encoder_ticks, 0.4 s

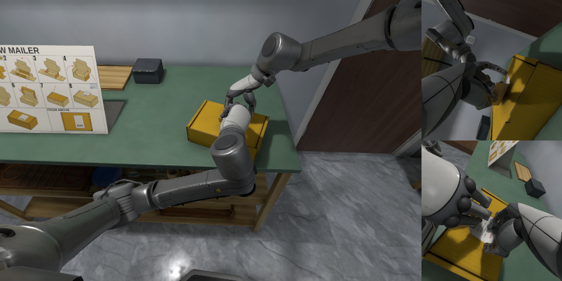R joints 104 37 -126 77 -22 37 125, 644 -32 95, -15 -16 -97, 26 94 -20, 32, tips 15 26 134, 25 76 135, 6 73 135, -11 76 131. L joints 34 13 -60 115 -33 -91 30, 593 7 113, 62 36 -70, -77 46 -45, 0, tips 18 -47 132, 26 -61 136, 6 -60 136, -12 -54 131. Torso joints 626. Base. Camera 131 9 561, 64 8 -76, 12 -99 0
3228,2474,616,2921,1793,2473,3469,32,15,26,134,25,76,135,6,73,135,-11,76,131,2439,2199,1368,3359,1678,1007,2387,0,18,-47,132,26,-61,136,6,-60,136,-12,-54,131,626,0,0,2048

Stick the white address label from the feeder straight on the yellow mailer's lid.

3224,2469,611,2916,1791,2475,3470,37,15,26,133,25,76,136,6,83,138,-11,75,131,2439,2199,1368,3365,1678,1003,2384,17,16,-33,134,25,-68,135,6,-67,135,-12,-66,131,625,0,0,2048
